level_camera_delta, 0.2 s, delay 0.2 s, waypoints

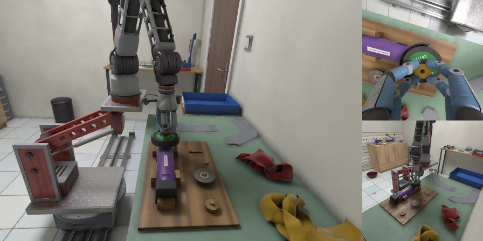R -37 345 674, 1 100 -2, -37 2 93, 11, tips 19 -13 145, 18 14 145, -18 14 145, -18 -13 145. Camera 469, 3 41 91, 100 -6 0

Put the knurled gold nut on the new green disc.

R500505500500502501489t500508496i501488495m501488496r501512496
